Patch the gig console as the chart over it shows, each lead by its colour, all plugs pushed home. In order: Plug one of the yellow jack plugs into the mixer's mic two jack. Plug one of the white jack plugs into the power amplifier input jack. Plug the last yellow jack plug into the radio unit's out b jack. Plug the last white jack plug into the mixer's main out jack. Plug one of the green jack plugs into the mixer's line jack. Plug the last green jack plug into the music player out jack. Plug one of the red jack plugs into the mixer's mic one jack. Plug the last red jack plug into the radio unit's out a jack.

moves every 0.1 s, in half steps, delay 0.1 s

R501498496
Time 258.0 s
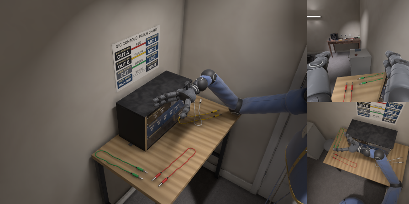C535 R523682494430510429429507570152t500408677i515590678m485590678e649750591

R501494498
R501484498e504488501
R501468498e504472501
R501454496e504460501
R502446494e499454502
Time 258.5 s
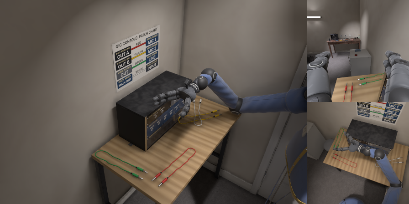C535 R522679494430510429429507570152t500408677i515590678m485590678e648747591

R501444496e497452503
R501452498e502458501
R503456499e504458501
R503458497e506462500
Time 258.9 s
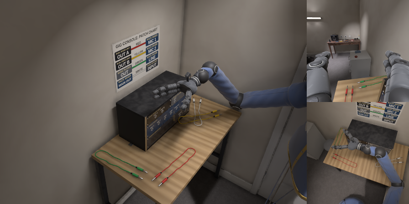C535 R522669494430510429429507570152t500408677i515590678m485590678e647737591

R501456496e504460500
R501454496e504458500
R501452496e504456501
R501454496e504458501
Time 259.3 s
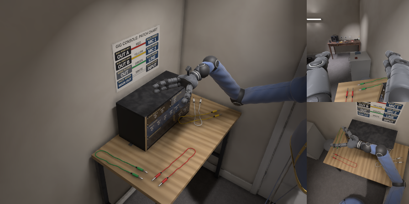C535 R523660494430510429429507570152t500408677i515590678m485590678e648729591

R501454496e504458501
R501454498e504458501
R501460498e506462500
R501472496e511470498
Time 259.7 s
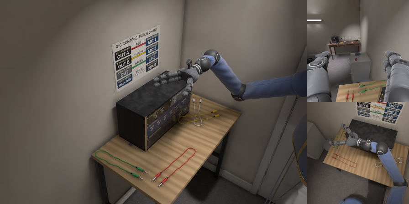C535 R523650494430510429429507570152t500408677i515590678m485590678e648719591

R503484497
R503494497
hold
hold
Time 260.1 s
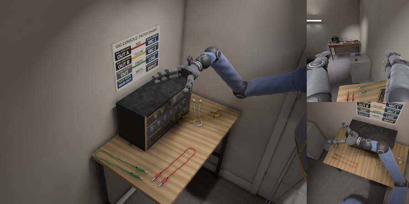C535 R523647494430510429429507570152t500408677i515590678m485590678e649715591

hold
hold
B501503497
B504510493
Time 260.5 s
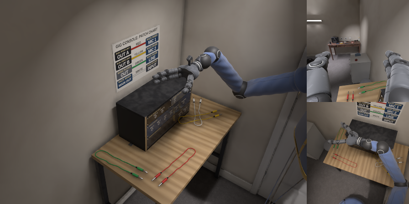C535 R523647495430510429429507570152t500408677i515590678m485590678e649715591

B507518487
B509526481
B512534475
B515541470
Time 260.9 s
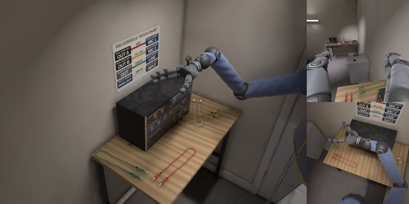C535 R520647495427510432432507573152t500408677i515590678m485590678e649715587

B518547465
B520552461
B523557457
B524562454
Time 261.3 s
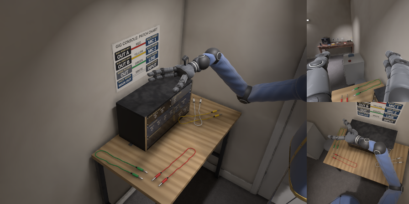C535 R513647498421510440440507580152t500408677i515590678m485590678e652715577

B526566451
B527567450
B527569449
B527569449
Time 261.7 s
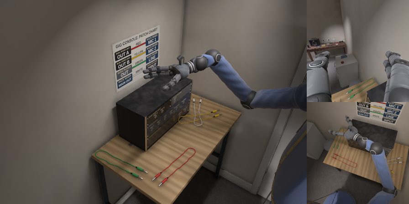C535 R505647503413510452452507588152t500408677i515590678m485590678e653715562

B527568449
B527566450
B525564452
B524561454
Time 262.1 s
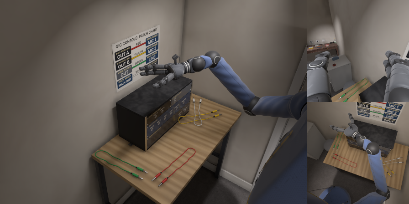C535 R497647510407510465466507594152t500408677i515590678m485590678e653715546

R500496496 B522557458
B520552462
B517546466
B515539471
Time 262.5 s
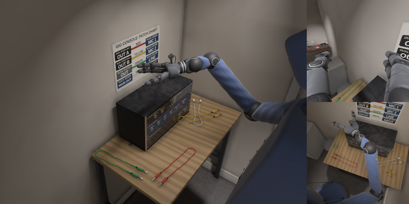C535 R491647516403510477478507597152t500408677i515590678m485590678e650715530

B512532476
B509524482
B506516488
B503508494
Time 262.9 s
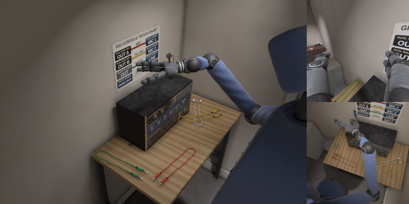C535 R489647519402510483484507598152t500408677i515590678m485590678e648715524

hold
hold
hold
hold
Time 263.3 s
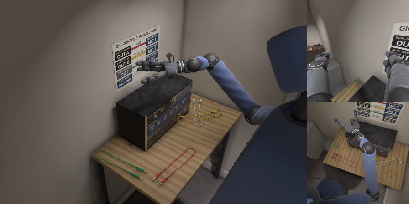C535 R489647520402510483484507598152t500408677i515590678m485590678e648715524

hold
hold
hold
hold
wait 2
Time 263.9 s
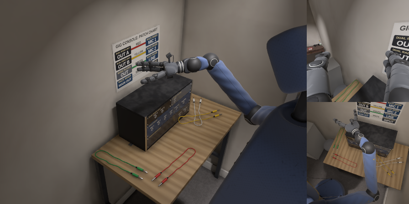C535 R489647520402510483484507598152t500408677i515590678m485590678e647715524

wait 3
R515500499514502492500t500501500i500499500m500499500
R531502503527504484500t500510500i500490500m500490500
R552504509544506474500t500512500i500488500m500488500
R564510511557506466500t500511499i500489499m500489499
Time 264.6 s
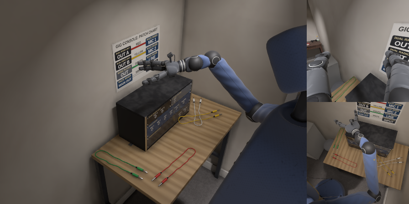C535 R492648520402516486486499599152t500411677i515587679m485587679e651710527

R573510516567506459500t500508499i500490499m500490499
R573512516566504454500t500507500i500489500m500489500
R561508514554502458500t500506500i500488500m500488500
R550508510543500465500t500506500i500488500m500488500
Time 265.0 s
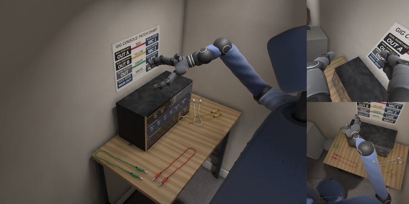C535 R506652524410543504484460590125t500424677i515572678m485572678e659686539

R541508509535500468500t500507500i500488500m500488500
R540508508532498471500t500508500i500488500m500488500e515410523
R540506508529498474500t500508500i500488500m500488500e540394519
R540508508526500476500t500509500i500488499m500488499e548388515
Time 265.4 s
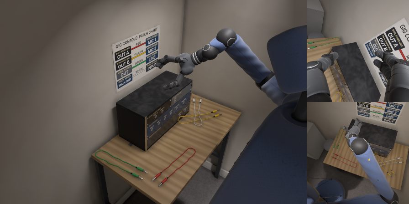C535 R517655528422560520472439575100t500434677i515556678m485556678e664662546

R538508508524500477500t500509500i500488493m500488493e539394510
R536510511524500477500t500510500i500488488m500488488e537398505
R536510511522498476500t500510500i500487484m500487484e536398501
R542512513522500476500t500510499i500489488m500489488e537398497
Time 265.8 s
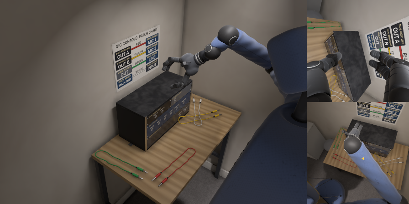C535 R525657531431566530463433564076t500443677i515542672m485542672e669645548

R547514517520500475500t500511491i500489493m500489493e535402492
R550514521520500475500t500512486i500490498m500490498e536406488
R550518521520500475500t500512484i500495500m500495500e531412486
R564526530520504473500t500511489i500495500m500495500e539416482
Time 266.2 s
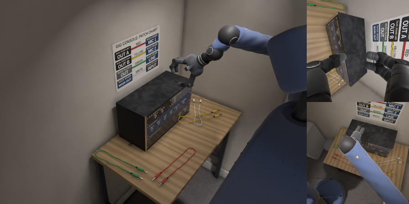C535 R534661535442571540452431554048t500458669i515528660m485528660e675624546

R578536542521506472500t500509495i500497500m500497500e541420477
R592544551520508473500t500507499e553438473
R596548557517512477500t500506500e556464476
R597552561511514481500t500506500e564474472
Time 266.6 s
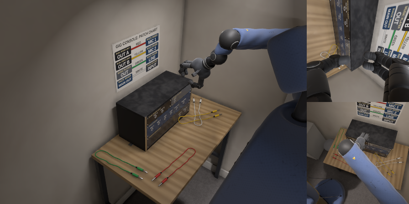C535 R553670546459573554440433545030t500471659i515523660m485523660e686606541

R593554564507514486500t500504499e573468465
R593554564505516491500t500505498i500497499m500497499e577466460
R592554564504518495500t500500499i500499500m500499500e576486462
R591558566501518496500t500503499i500496499m500496499e576524468
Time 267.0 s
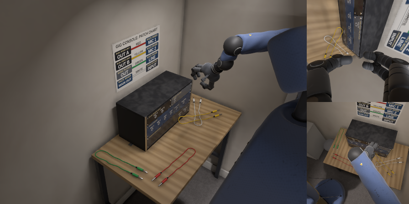C535 R571681559470573561439436547025t500476658i515523660m485523660e697600535

R588562569498516495500t500499501i500501500m500501500e572550473
R585564570494516493500t500500501
R581568568489516494500
R575572568483518494500
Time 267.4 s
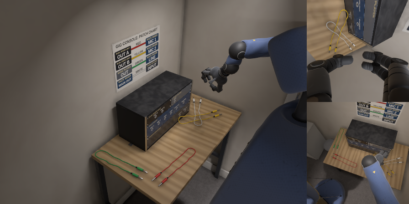C535 R589694574480575563443439555023t500476658i515521660m485521660e711607530

R568576570477518492500e519532494
R557584570470518489500e488516510
R545592568459516485500e454502528
R531596565451516482500e419500545
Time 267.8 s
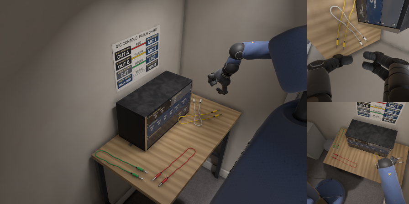C535 R604711589492586551448453571024t500476658i515522660m485522660e714613529

R520594561445516482500e392506556
R515592552447516482500e372510559
R511590545453514483500
R507580533464510487500
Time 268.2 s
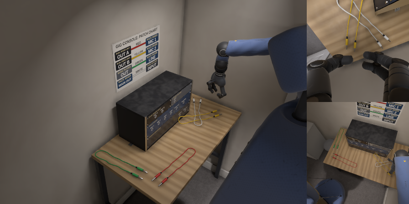C535 R610733601508599515453490588024t500476658i515522660m485522660e693614540

R505564517479506492500
R502542505
R503518499501500498500
hold
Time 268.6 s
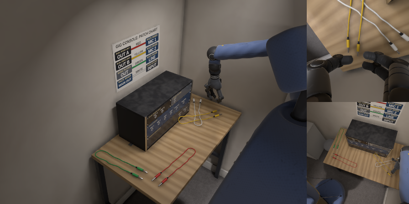C535 R611748606515599497457509590024t500476658i515522660m485522660e677620546

hold
hold
hold
R498494495
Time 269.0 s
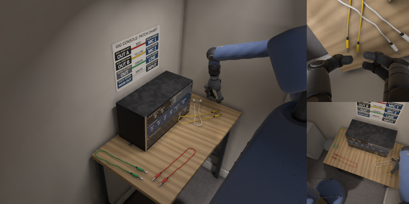C535 R611748606515599497457509590024t500476658i515522660m485522660e676620546

hold
hold
hold
R500510494
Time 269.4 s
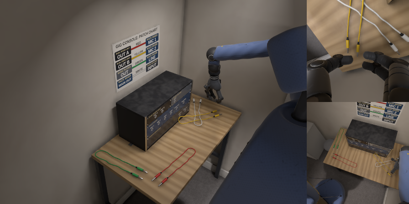C535 R611748606515599497457509590024t500476658i515522660m485522660e676620546

R501526492
R502544490e485520505
R499554491
R498560493
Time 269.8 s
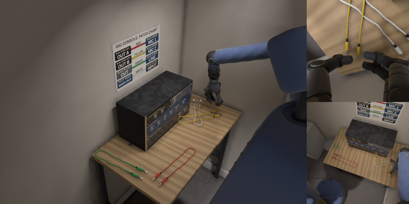C535 R611757604515599497457509590024t500476658i515522660m485522660e675623546

R500560494
R501554496
R501544498
R499530497
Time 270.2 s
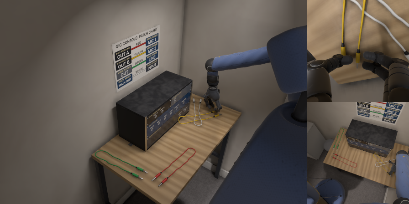C535 R611769604515599497457510590024t500476658i515522660m485522660e672630547

R499520497t500504500i500496500m500496500
R499512497t500505500
R501510498i500495500m500495500
R501506498t500503500i500495500m500495500
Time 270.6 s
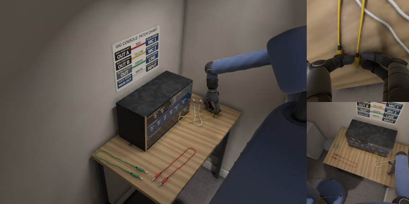C535 R611773604515599497457509590016t500480658i515519660m485519660e671632548

R501506498t500503500m500495500
R501506496t500498501i500496501m500495501
Ri500496501m500495500
Rm500495500
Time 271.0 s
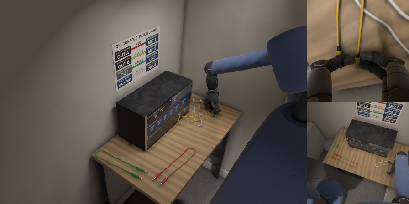C535 R611773604515599497457509590010t500482658i515514659m485514660e671633548

Ri500497501m500495499
R502504494i500497501m500501500
Ri500497501
Ri500497501m500502500
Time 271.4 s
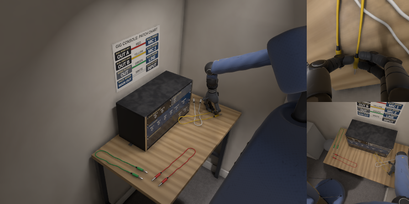C535 R611773604515599497457509590009t500479659i515510659m485512660e671633548

Rt500502500i500500501
Rt500509497i500497499m500494498
Rt500515492i500492496m500489494
Rt500516491i500490495m500487493
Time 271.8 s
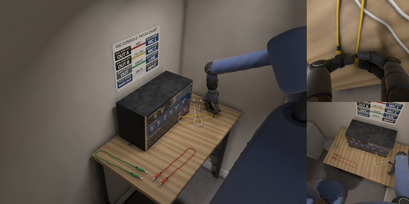C535 R611773604515599497457509590005t500483658i515509658m485511660e671633548

Rt500513493i500491496m500489494
Rm500488494
R501498496t500514493e491500501
R500478494i500490495m500487493e499490502
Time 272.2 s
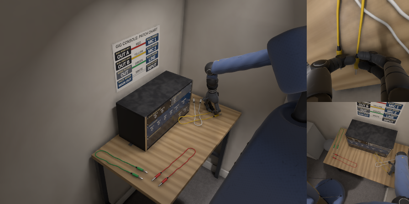C535 R611773604515599497457509590004t500483658i515509658m485511660e671633548

R497456490504496501500t500515492i500489495e518480496
R483442472518484509500t500514492i500489495m500487493e557470485
R467440451533470514500i500490495
R455450432545460517500t500515491i500488493m500486492
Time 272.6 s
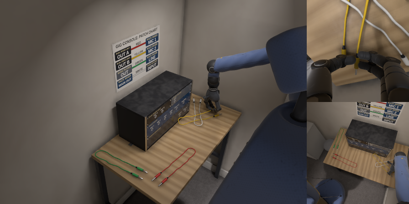C535 R609765601511599506450500587004t500484658i515509660m485512661e677628546

R446466422551454517500t500517490i500487493m500484492
R438478415556450515500t500517489i500486492m500484491e578510469
R430480408559446509500t500518489m500483491e553518479
R424476401554444503500t500519488i500485491m500483490e529520490
